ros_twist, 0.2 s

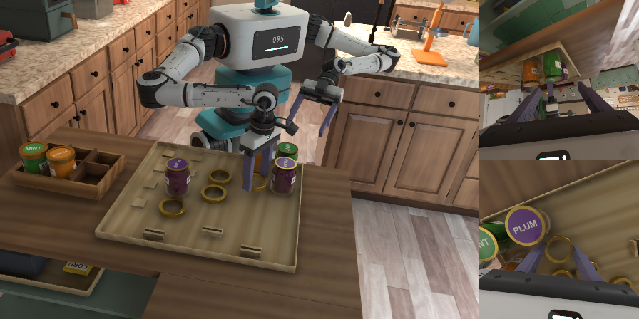R 453 -294 946, 0 0 -100, 29 -96 0, 71. L 411 -84 1046, 39 -79 -47, 89 45 0, 95. Base. Camera 1176 -938 1636, -66 52 -54, 58 81 8

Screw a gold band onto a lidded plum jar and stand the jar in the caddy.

right_twist: {linear: {x: 0.007, y: 0.008, z: 0.222}, angular: {x: 0.00, y: 0.00, z: 0.02}}
right_gripper: {position: 0.063}
left_twist: {linear: {x: 0.000, y: 0.000, z: 0.000}, angular: {x: 0.00, y: 0.00, z: 0.00}}
left_gripper: {position: 0.095}
cmd_vel: {linear: {x: 0.000, y: 0.000}, angular: {z: 0.00}}
